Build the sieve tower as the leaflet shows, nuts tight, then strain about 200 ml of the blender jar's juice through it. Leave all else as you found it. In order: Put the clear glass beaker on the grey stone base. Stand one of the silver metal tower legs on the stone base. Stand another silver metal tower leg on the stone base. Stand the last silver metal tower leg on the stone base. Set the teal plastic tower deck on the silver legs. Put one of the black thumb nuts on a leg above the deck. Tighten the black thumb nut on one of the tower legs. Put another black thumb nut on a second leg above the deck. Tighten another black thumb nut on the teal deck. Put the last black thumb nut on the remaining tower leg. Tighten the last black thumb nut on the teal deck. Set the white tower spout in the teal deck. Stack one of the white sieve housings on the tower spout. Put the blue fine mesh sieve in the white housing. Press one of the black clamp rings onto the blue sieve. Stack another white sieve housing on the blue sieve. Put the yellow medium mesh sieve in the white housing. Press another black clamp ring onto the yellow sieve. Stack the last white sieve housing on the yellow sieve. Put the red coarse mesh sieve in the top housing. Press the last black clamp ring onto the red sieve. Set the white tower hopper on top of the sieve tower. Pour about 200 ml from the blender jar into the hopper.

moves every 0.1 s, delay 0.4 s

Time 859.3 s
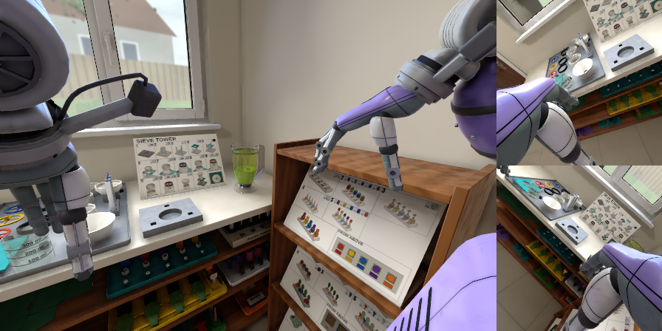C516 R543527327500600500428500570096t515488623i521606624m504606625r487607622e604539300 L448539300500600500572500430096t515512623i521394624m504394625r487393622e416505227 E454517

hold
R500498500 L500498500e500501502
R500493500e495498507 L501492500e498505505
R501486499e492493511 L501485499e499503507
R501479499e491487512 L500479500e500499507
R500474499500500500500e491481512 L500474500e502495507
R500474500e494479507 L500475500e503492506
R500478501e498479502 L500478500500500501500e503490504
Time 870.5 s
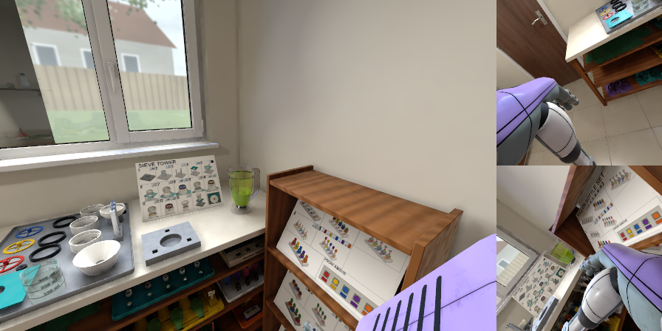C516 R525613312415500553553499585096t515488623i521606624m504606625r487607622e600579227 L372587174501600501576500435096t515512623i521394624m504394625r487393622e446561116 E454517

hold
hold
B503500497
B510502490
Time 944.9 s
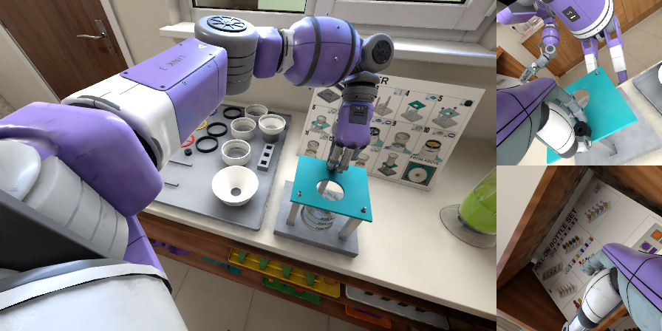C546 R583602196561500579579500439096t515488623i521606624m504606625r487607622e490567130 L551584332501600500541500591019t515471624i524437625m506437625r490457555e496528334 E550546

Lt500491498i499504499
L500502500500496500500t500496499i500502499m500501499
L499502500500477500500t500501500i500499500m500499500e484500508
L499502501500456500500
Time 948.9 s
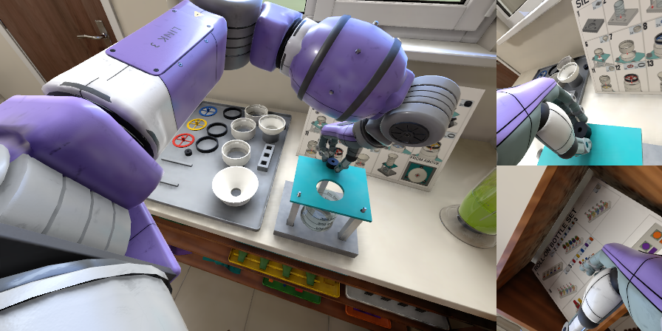C546 R583602196561500579579500439096t515488623i521606624m504606625r487607622e490567130 L551584332500600500528500404023t515473625i524435625m506434625r490460566e492516334 E550546

L500500500500555499500t499491498i499505499m500505498e449507504
L500499500500552499500t499490497r500500497
L499500500499548499500r500499497e470499498
L500500501499543499500
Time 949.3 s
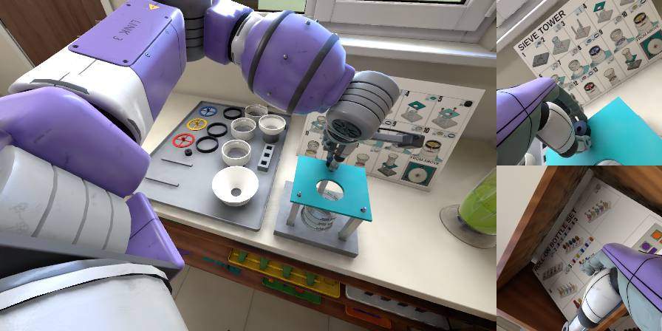C546 R583602196561500579579500439096t515488623i521606624m504606625r487607622e490567130 L551584332499600499454499411020t516470624i524436625m506435625r490460563e475515338 E550546

L500499501500538499500t498491497r500499498
L501499501500536500500
L501500501500537500500r500499498e502512502
L501500501500538499500
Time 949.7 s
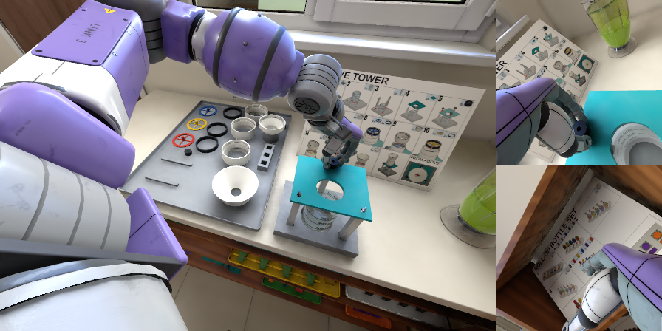C546 R583602196561500579579500439096t515488623i521606624m504606625r487607622e490567130 L551584332499600500406499467020t516470624i523436625m506436625r490459559e458516339 E550546

L500499500500539499500
L500499500500545500500
L500499500500551500500
L501499499499554500500e544508499
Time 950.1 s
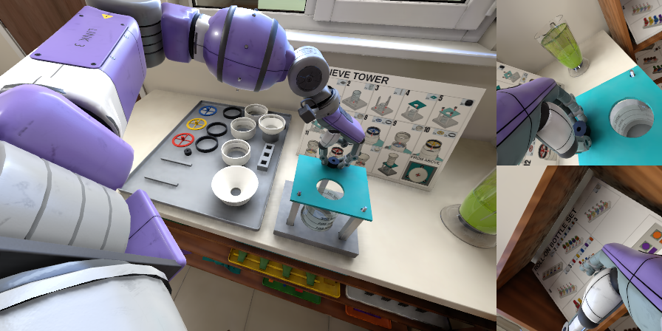C546 R582601196561500579579500439096t515488623i521606624m504606625r487607622e489566129 L551583332499600500402499520020t516470624i523436625m506436625r490458557e455517339 E550546

L501499499500554500500
L501500499500555500500
L500501499500556500500e553503487
L499500500501556500500
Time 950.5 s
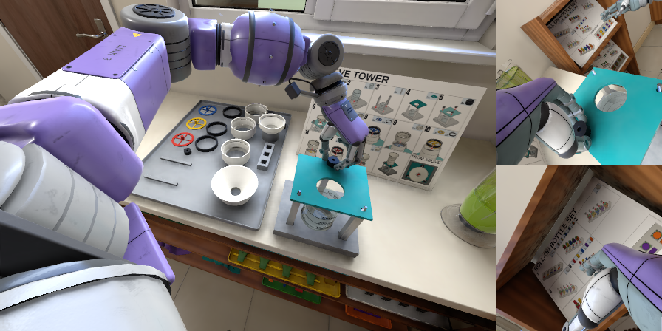C546 R582601196561500579579500439096t515488623i521606624m504606625r487607622e489566129 L551583332500600500436500577020t516470624i523436625m506435625r490458556e465525340 E550546

L500499500502555500500
L500499500501540501500e532497486
L500499500501518502500
hold
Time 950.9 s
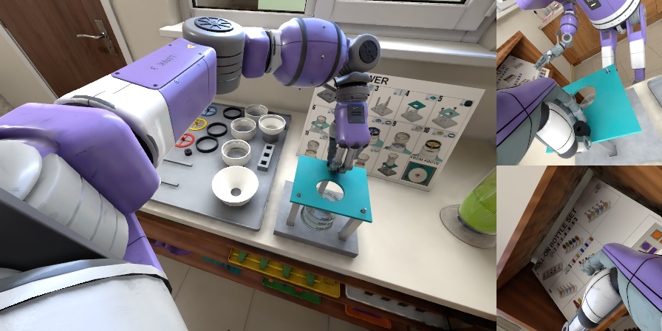C546 R583602196561500579579500439096t515488623i521606624m504606625r487607622e490567130 L551584332501600499512501599020t515470624i523436625m506435625r490458556e486528337 E550546

Lt498491498i500505498r500499500
L500499500501500500500
hold
Lt499494499i500502500m500503499
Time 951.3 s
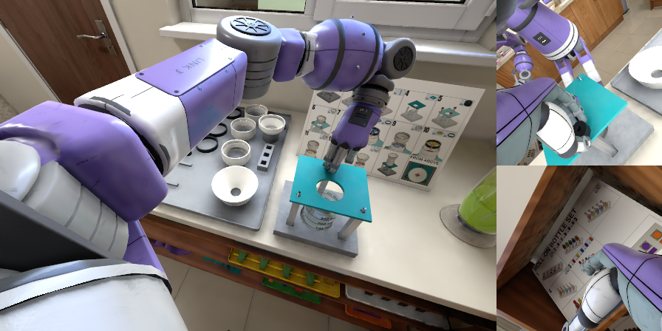C546 R583602196561500579579500439096t515488623i521606624m504606625r487607622e490567130 L551584332500600499555501584020t515470624i523436625m506435625r490458556e499527332 E550546

L500500500500499500500t500498500i499500500m500501500
L500500500500492500500t500501500i500499500m500499500
L499500500500472500500t500501500i500498500m500498500
L499499501500454500500t500502500i500498500m500498500e462499515
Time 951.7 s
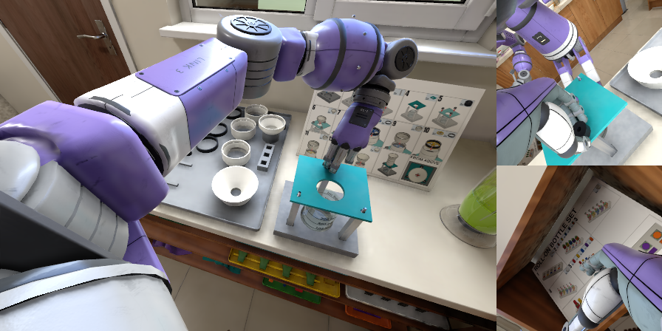C546 R583602196561500579579500439096t515488623i521606624m504606625r487607622e490567130 L551584332500600500555500584020t515471624i524437625m506435625r490457556e500527332 E550546

L499500501500447500500i500498500m500498500
L500500500500445500500
L500500500499445500500i500499500r500501501e445495510
L500499500499445499500t500501500i500499500r500502504
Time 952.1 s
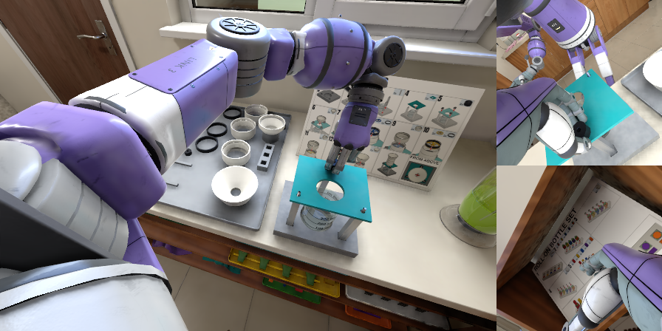C546 R583602196561500579579500439096t515488623i521606624m504606625r487607622e490567130 L551584332500600500530500596024t514473624i524435625m506433625r490457556e496528334 E550546

L499500500500445499500t500502500i500499500r500503507
Re499500500 L499500500500446500500i500499500r500502507e458486499
L500499500500453499500r500501505
L500499499500460499500m500499500r500500503e483481496
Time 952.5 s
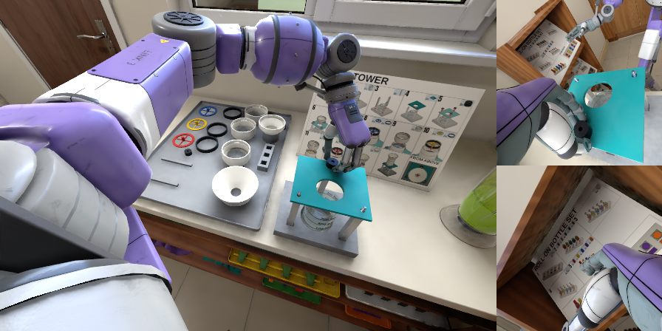C546 R583602196561500579579500439096t515488623i521606624m504606625r487607622e490567130 L551584333499600500452499588026t515473624i524433625m507432625r490457557e475527340 E550546

L500500499499463499500
L500500499499464500500e494491498
L500500499500464500500
L501500500500463500500
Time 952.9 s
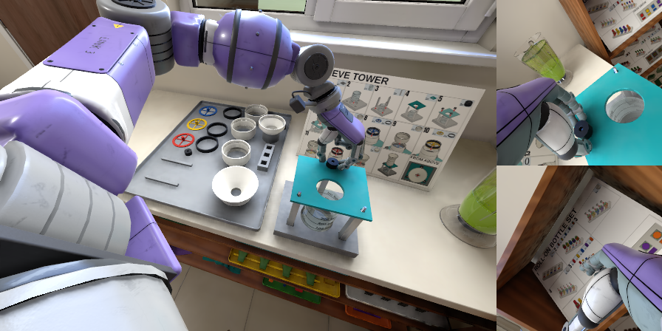C546 R583602196561500579579500439096t515488623i521606624m504606625r487607622e490567130 L551584333499600501405499532028t514475624i524432625m507432625r490460565e458521340 E550546

L501500501500458500500
L501499501500453500500
L501499501501449500500
L501500500501447500500e545493498
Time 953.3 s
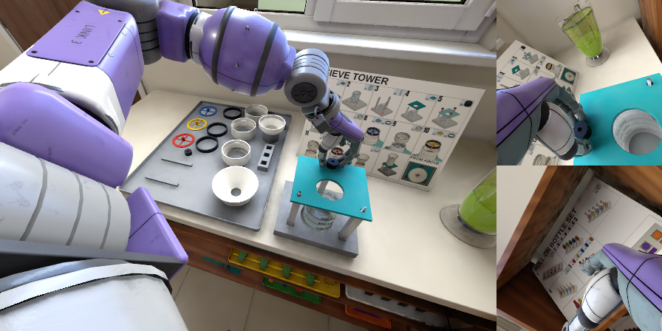C546 R583602196561500579579500439096t515488623i521606624m504606625r487607622e490567130 L551584332499600500402499480029t514475624i524432625m507431625r490460566e455517339 E550546

L501500500500444500500
L500500501500444501500e553496491
L500500500500444501500
L500500499500446501500e547505487
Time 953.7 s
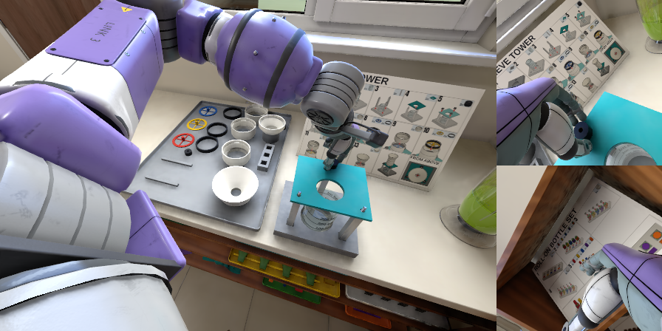C546 R583602196561500579579500439096t515488623i521606624m504606625r487607622e490567130 L551584333500600499438500422029t514475624i524432625m507431625r490460566e464516339 E550546

L500501499500463501500
L500500499500484501500
hold
hold
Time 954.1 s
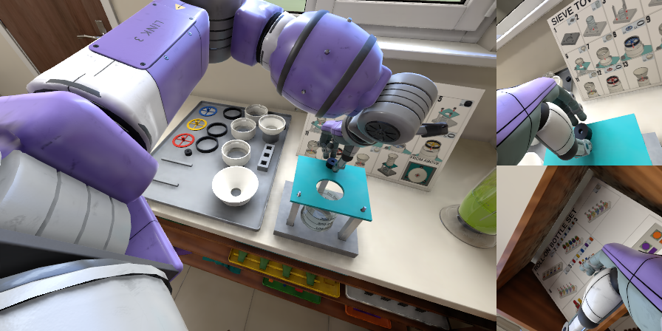C546 R583602196561500579579500439096t515488623i521606624m504606625r487607622e490567130 L551584333501600500524499403029t514475624i524432625m507431625r490460566e490515335 E550546

hold
hold
L500500500500501500500t501495500i500503500m500505500
Li500504500
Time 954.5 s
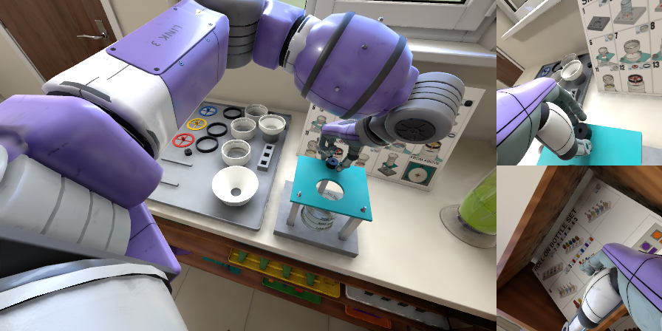C546 R583602196561500579579500439096t515488623i521606624m504606625r487607622e490567130 L551583333500600500537500407029t514475624i524432625m507431625r490460566e493516334 E550546

L500500500500502500500t500495500i500504500m500505500
Lt500500499i500504500m500506500
L500500501500502500500i500504501m500501500
L500500501500505500500i500504500
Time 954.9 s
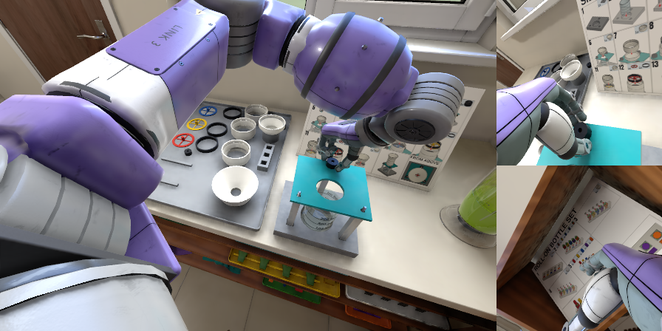C546 R583602196561500579579500439096t515488623i521606624m504606625r487607622e490567130 L551583332500600500537500407025t515473624i524433625m507433625r490460566e493516334 E550546

L499501500500523500500t500500501i500506500
L499501500500543500500t500497500i500502499m500504499e465494510
L499500500500553500500t501492498i499503498m500506498r500500499
L500499500500555500500t501487497i499503499m499507498r500500497e449500510
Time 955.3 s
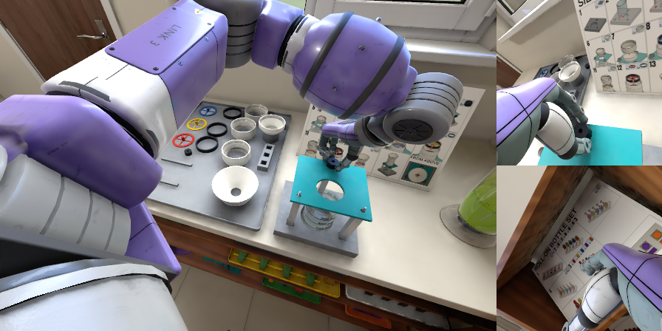C546 R583602196561500579579500439096t515488623i521606624m504606625r487607622e490567130 L551583333500600500533500406022t515474624i524438626m507436626r490460566e492516334 E550546

L500500500500556500500i499503499
L500500500499555499500t499489497i499504499m500507498r500500497e449506504
L499499500499551499500t498489497i499505498m500507497r500500497
L499500501499547499500
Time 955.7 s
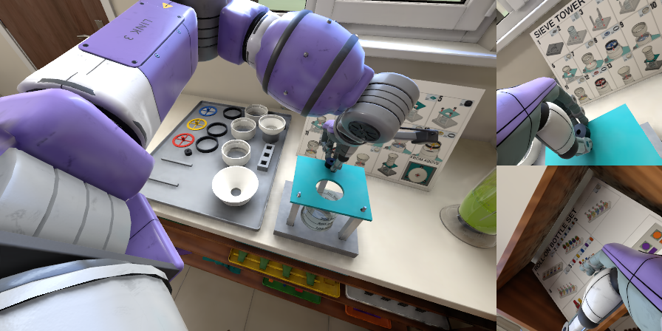C546 R583602196561500579579500439096t515488623i521606624m504606625r487607622e490567130 L551584333499600500463500407019t517472624i524440625m506437626r490460564e475515338 E550546

L500500501500544499500r500499497
L500499501500540499500e489501499
L500499501499538500500
L501500502499537500500t498489497i500503499r500499498
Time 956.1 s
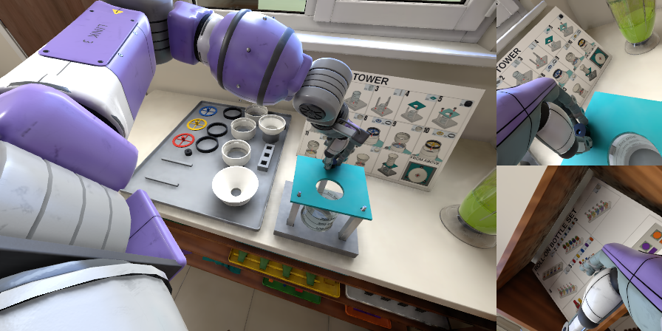C546 R583602196561500579579500439096t515488623i521606624m504606625r487607622e490567130 L551584332499600500413499451018t516472624i523441625m506437626r490460561e460517339 E550546

L501500501500538499500
L500499501500539499500
L500499500500543500500t498489497r500499498
L501500500500550500500
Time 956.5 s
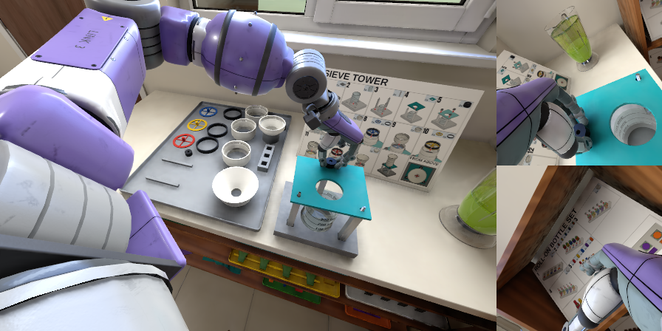C546 R583603196561500579579500439096t515488623i521606624m504606625r487607622e490567130 L551585333499600500400499507018t516472624i523441625m506437625r490459558e455519339 E550546

L501500500500554499500e545510500
L500500499500556500500
L500499499500555500500
L501499500500555500500e554500487
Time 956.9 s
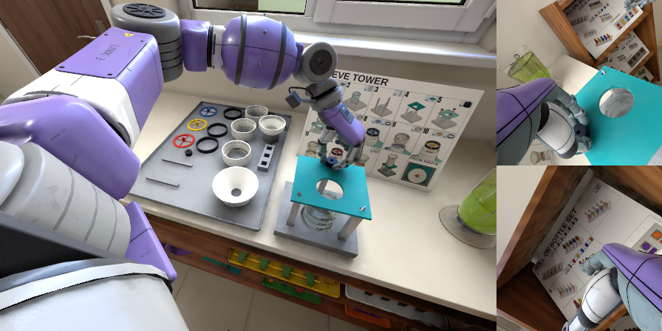C546 R583603196561500579579500439096t515488623i521606624m504606625r487607622e490567130 L551585333499600500422499563018t516472624i524441625m506437625r490457556e461525340 E550546

L500500500501555500500
L500499500502555501500
L500499500501540501500
L500499501501518501500
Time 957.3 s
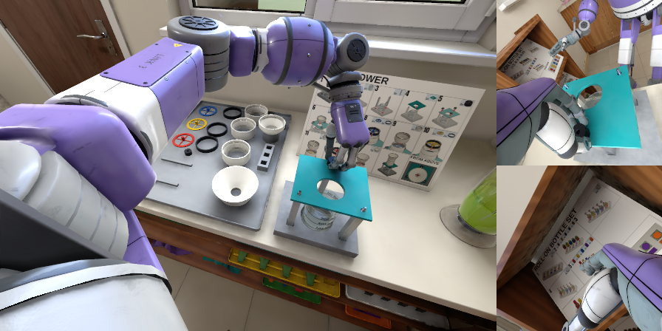C546 R583602196561500579579500439096t515488623i521606624m504606625r487607622e490567130 L551584333501600499492501600018t515472624i524441625m506437626r490457555e481528339 E550546

Lt497492498i499501500m500506498
Lt497493498
Lr500500501
hold
